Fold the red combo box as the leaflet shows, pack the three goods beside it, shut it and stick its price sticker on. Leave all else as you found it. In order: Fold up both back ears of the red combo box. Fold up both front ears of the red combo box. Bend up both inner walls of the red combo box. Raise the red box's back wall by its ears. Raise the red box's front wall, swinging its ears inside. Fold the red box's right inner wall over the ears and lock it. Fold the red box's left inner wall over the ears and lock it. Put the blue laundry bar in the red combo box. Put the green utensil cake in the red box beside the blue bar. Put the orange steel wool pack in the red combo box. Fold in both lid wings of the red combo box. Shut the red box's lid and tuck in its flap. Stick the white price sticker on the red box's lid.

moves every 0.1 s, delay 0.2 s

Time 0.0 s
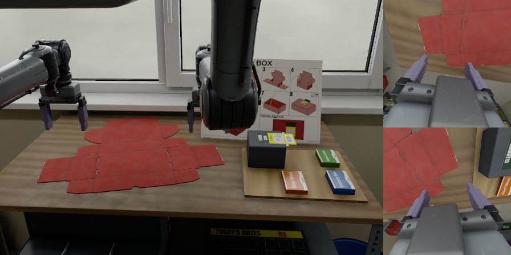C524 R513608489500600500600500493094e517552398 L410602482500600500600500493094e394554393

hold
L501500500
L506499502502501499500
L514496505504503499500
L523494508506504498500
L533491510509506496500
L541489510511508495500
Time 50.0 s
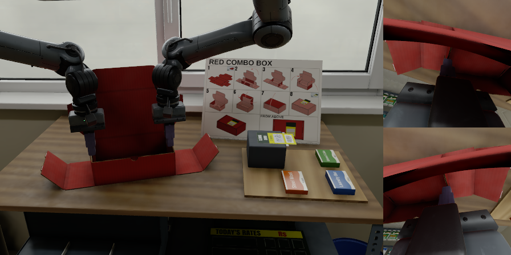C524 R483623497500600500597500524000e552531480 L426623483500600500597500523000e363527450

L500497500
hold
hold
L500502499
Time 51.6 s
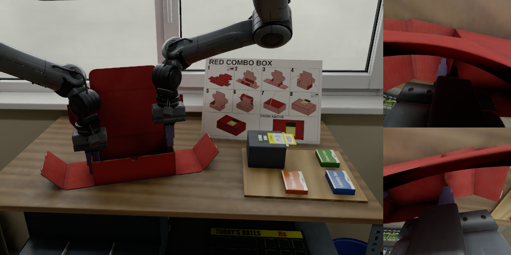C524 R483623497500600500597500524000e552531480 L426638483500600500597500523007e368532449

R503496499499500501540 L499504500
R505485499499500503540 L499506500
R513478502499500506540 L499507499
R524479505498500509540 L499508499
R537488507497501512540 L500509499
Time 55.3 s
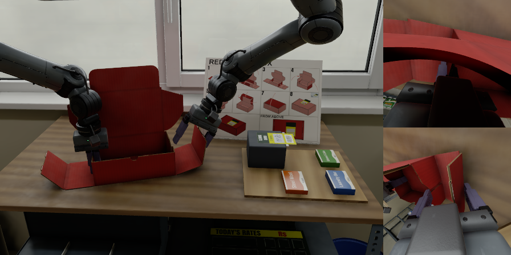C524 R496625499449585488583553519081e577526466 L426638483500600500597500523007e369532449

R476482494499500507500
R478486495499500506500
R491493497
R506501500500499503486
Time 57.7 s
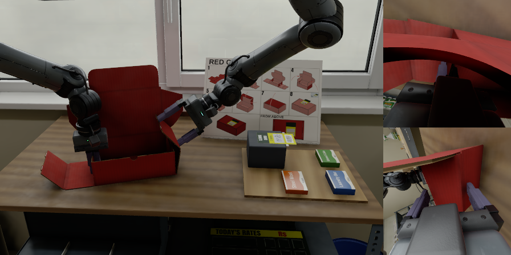C524 R481612496416550480549587512094e577528464 L426638483501600501597499523007e369532449

R498506499500500500500
R501511499501500499469
R500512499501500497500
R499511499501500494490
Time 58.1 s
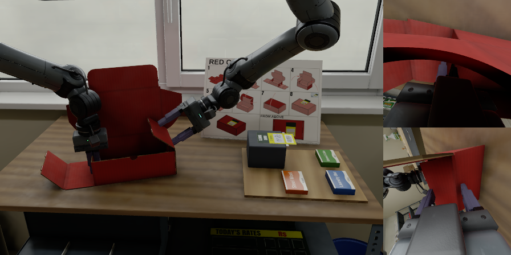C524 R480613496416550480548587511059e575529464 L426638483501600501597499523007e369532448

R499511499502500492500
R498511499503501491500
R498510499505503490500
R499508498506505490500
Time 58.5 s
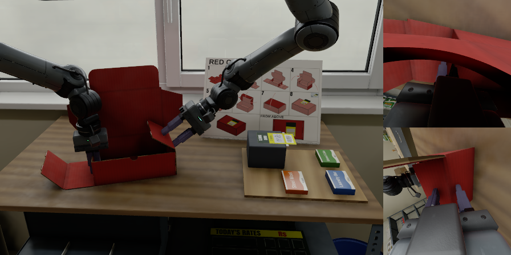C524 R481618496421559482557581514043e575529464 L426638483500600500597500523007e369532449

R499506498508506489500
R498506498509506487497
R498506498510506486496
R498507498510506485500
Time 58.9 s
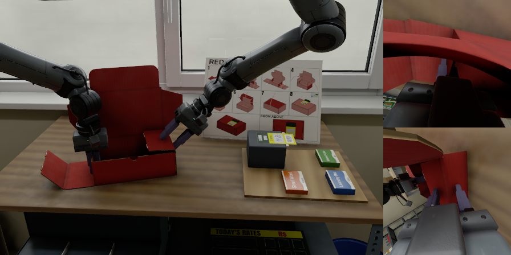C524 R481621496431572495571569517042e577529461 L426638483500600500597500523007e369532449

R499508498510506485500e498504496
R498508498511505486495
R499509498511504486500
R499510498511503486494
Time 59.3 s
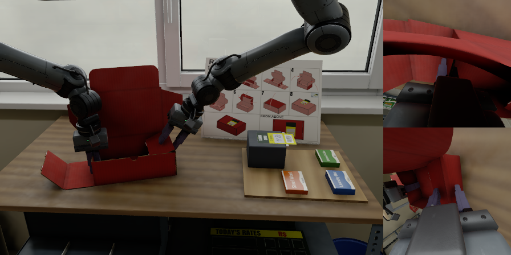C524 R481622496448585513585549520037e579530457 L426638483500600500597500523007e369532449

R499512498511503486500
R499512498511503487495
R500512498511502487500
R499513498509501486494
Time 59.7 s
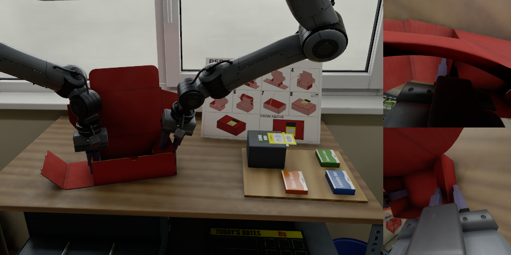C524 R481625496468589532594525523028e576534455 L426638483500600500597500523007e369532449

R501511498508501487495
R502513498507500490500
R504517498504500494500
R505521498501500497497e491504503
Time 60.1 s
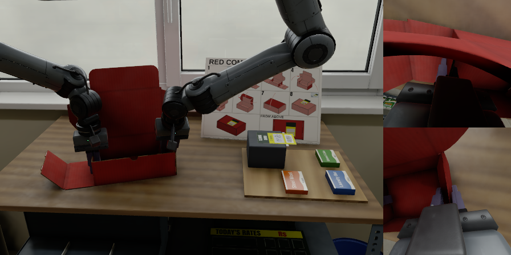C524 R482628496485588545597505523025e569538456 L426638483500600500597500523007e369532449

R505521498e493504501
R505519498499500498494e494504499
R505515499
R505514499500500499477
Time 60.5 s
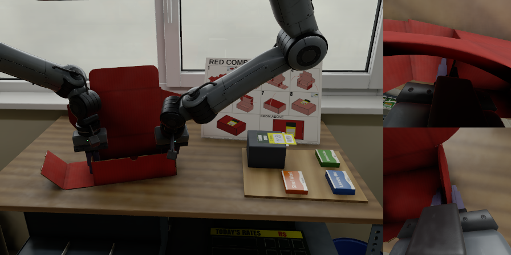C524 R482634496487587547597501524024e565539457 L426639483500600500597500523007e369532449

R504515499
R502516499
R502516499
R501517498
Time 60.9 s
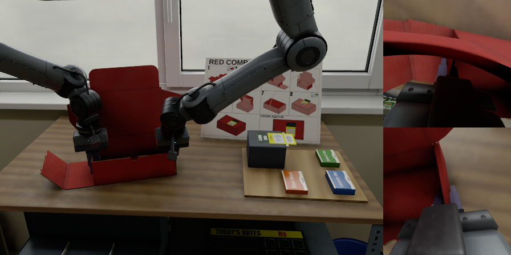C524 R483634496489588546597501522016e565539457 L426639483500600501597500523007e369532449

hold
hold
hold
hold
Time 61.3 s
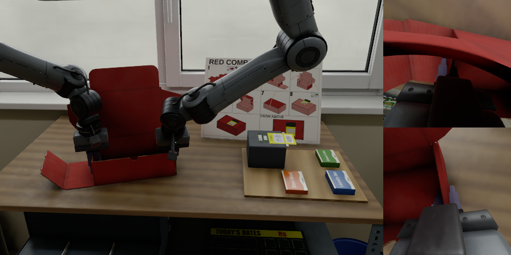C524 R483635496489588546597500522014e565540457 L426639483500600501597500523007e369532449

hold
hold
hold
R500517498502499500510
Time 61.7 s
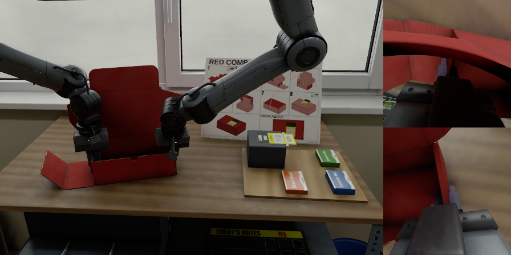C524 R483635496489588546597500523014e565540457 L426639483500600501597500523007e369532449

R500517498502499500504
hold
hold
hold
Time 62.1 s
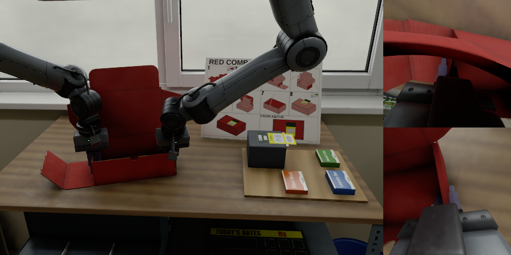C524 R483635496489588546597500522013e564540457 L426639483500600501597500523007e369532449

hold
R501514499503500500500
hold
R501515500
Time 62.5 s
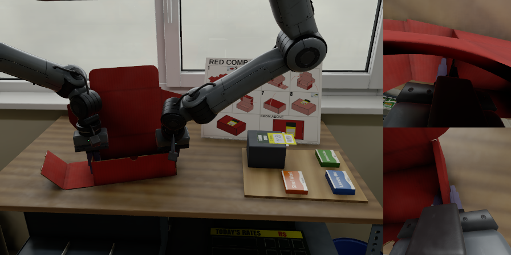C524 R483636496488589544597501523017e564540456 L426639483500600501597500523007e369532449

R501512500
R501509500504500500483
R501508500
hold
hold
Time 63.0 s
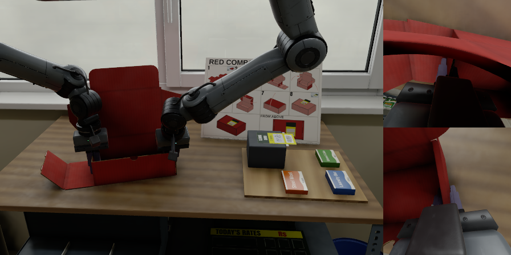C524 R483636496488589544597501524018e565540456 L426639483500600501597500523007e369532449

hold
R501509499503500500500
hold
hold
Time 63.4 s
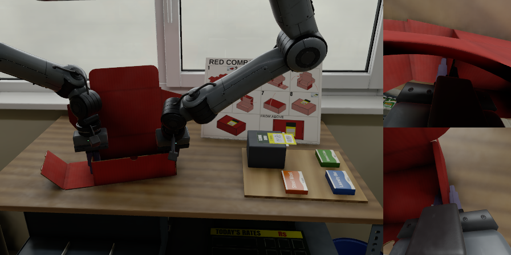C524 R483635496489589545597501523015e565540456 L426639483500600501597500523007e369532449

R500511499
R500512499
R500513499
hold
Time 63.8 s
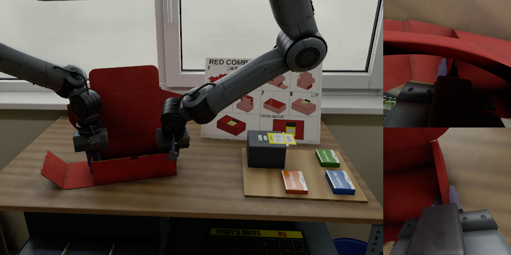C524 R483635496489589545597500523014e565540456 L426639483500600501597500523007e369532449

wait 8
R500514499503500500510
R500514499503500500503
hold
R500515499
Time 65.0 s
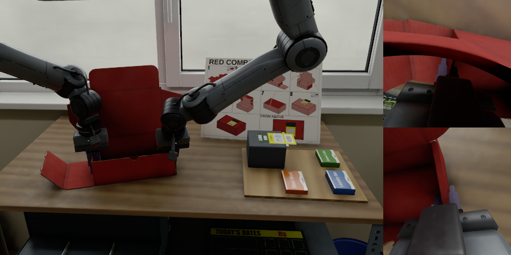C524 R483635496489589545597501523014e564540456 L426639483500600500597500523007e369532449

hold
R500512499
R501509499503500500483
R501508499
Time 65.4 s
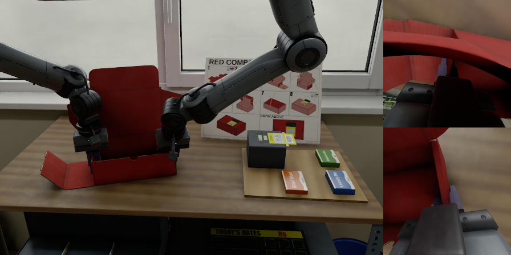C524 R483636496488589544597501523017e565540456 L426639483500600500597500523007e369532449

hold
hold
hold
hold
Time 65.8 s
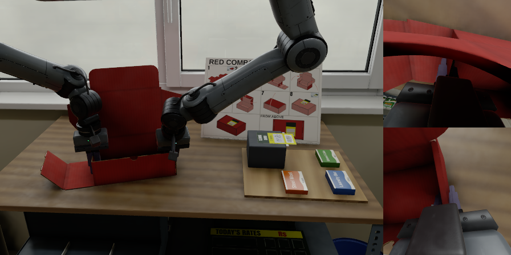C524 R483636496489589544597500523013e565540456 L426639483500600500597500523007e369532449

R499510499
R499511499
R500512499
hold
hold
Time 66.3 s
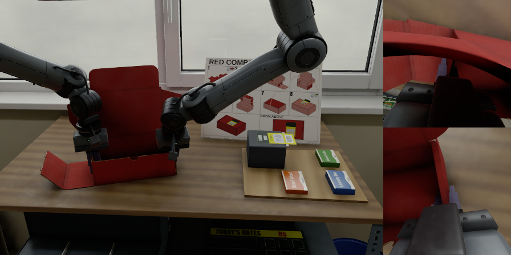C524 R483636496489589544597500523013e564540456 L426639483500600500597500523007e369532449

hold
hold
hold
hold
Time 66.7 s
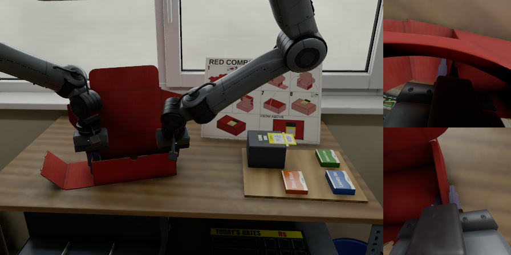C524 R483636496489589544597500523013e564540456 L426639483500600500597500523007e369532449

hold
hold
hold
hold
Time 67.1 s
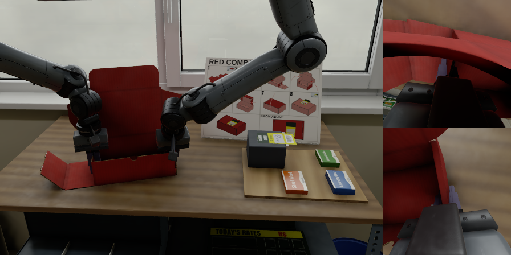C524 R483636496489589544597500523013e564540456 L426639483500600500597500523007e369532449

hold
hold
hold
hold
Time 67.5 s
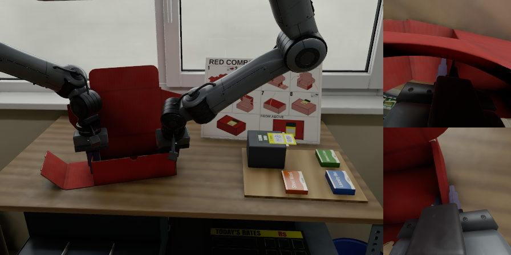C524 R483636496489589544597500523014e564540456 L426639483500600500597500523007e369532449

R500512499
R500513499504500501510
R500513499504500501504
hold
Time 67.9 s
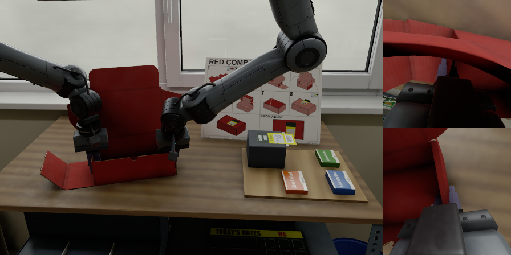C524 R483636496489589544597500523014e564540456 L426639483500600500597500523007e369532449

R500514499
R500514499503500500500
R501512499
R501508499504500500483
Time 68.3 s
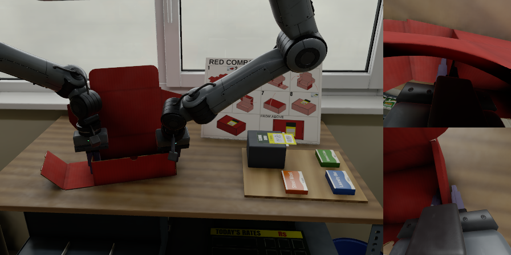C524 R483636496488589544597501523023e564540456 L426639483500600500597500523007e369532449

hold
hold
hold
hold
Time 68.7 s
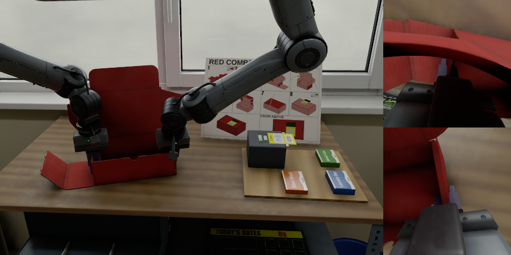C524 R483636496489589544597500523014e565540456 L426639483500600500597500523007e369532449

hold
L499500498
hold
R500508499
hold
L499500499500500500517
hold
R500508499
hold
